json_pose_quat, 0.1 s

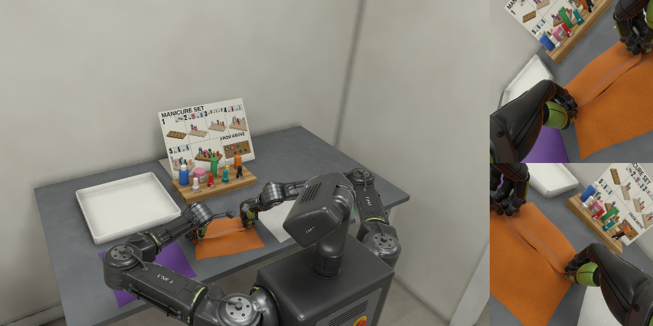R 518 -111 22, 0 0 -100, 99 11 0, 0, tips 15 43 125, 21 56 126, 3 54 126, -13 47 122, -28 49 109. L 534 79 23, 2 0 -100, -97 25 -2, 0, tips 17 -43 122, 21 -58 125, 4 -59 125, -12 -54 122, -28 -56 109. Base. Camera -419 518 967, 72 -46 -51, -52 -86 5
{"right": {"position": [0.518, -0.111, 0.022], "rotation": [0.000, -0.669, -0.744, 0.001], "gripper": 0.000, "thumb": [0.015, 0.043, 0.125], "index": [0.021, 0.056, 0.126], "middle": [0.003, 0.054, 0.126], "ring": [-0.013, 0.047, 0.122], "little": [-0.028, 0.049, 0.109]}, "left": {"position": [0.534, 0.079, 0.023], "rotation": [0.009, -0.611, 0.791, -0.007], "gripper": 0.000, "thumb": [0.017, -0.043, 0.122], "index": [0.021, -0.058, 0.125], "middle": [0.004, -0.059, 0.125], "ring": [-0.012, -0.054, 0.122], "little": [-0.028, -0.056, 0.109]}, "base": [0.000, 0.000, 0.000]}

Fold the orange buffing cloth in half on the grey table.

{"right": {"position": [0.518, -0.111, 0.032], "rotation": [0.000, -0.668, -0.744, 0.001], "thumb": [0.017, 0.067, 0.116], "index": [0.020, 0.041, 0.120], "middle": [0.004, 0.048, 0.123], "ring": [-0.013, 0.048, 0.122]}, "left": {"position": [0.534, 0.080, 0.033], "thumb": [0.017, -0.054, 0.117], "index": [0.021, -0.049, 0.122], "middle": [0.005, -0.055, 0.123]}}
